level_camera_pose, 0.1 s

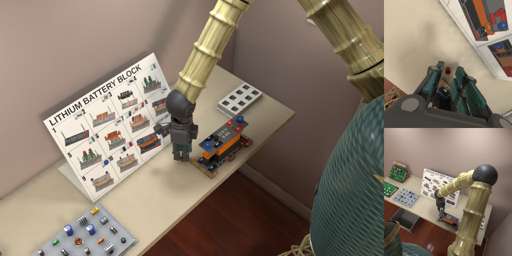R -32 1068 850, 1 100 3, 20 -3 98, 28. Camera 1964, 0 75 67, 100 0 0
R492767462501600503520497598028

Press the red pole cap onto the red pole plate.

R492771463500600501520499598028
